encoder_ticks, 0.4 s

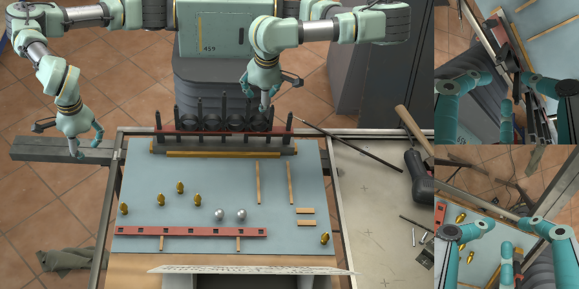R joints 118 58 -109 100 -112 114 5, 472 -357 188, -1 0 -100, -100 5 1, 37, tips 0 -27 146, 23 13 146, -23 13 147. L joints 124 32 -97 120 -85 104 56, 335 106 250, -13 -1 -99, 99 7 -13, 46, tips 0 31 146, 27 -16 146, -27 -15 147. Torso joints 386. Base. Camera 1276 20 1186, -64 -2 -77, -4 100 0
3395,2706,806,3183,773,3342,2109,37,0,-27,146,23,13,146,-23,13,147,3456,2410,949,3413,1083,3237,2687,46,0,31,146,27,-16,146,-27,-15,147,386,0,0,2048

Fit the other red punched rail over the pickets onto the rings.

3255,2533,840,2993,790,3233,2120,37,0,-26,147,23,13,146,-23,14,147,3463,2373,887,3226,1027,3291,2496,30,0,23,144,16,-9,143,-16,-9,142,386,0,0,2048
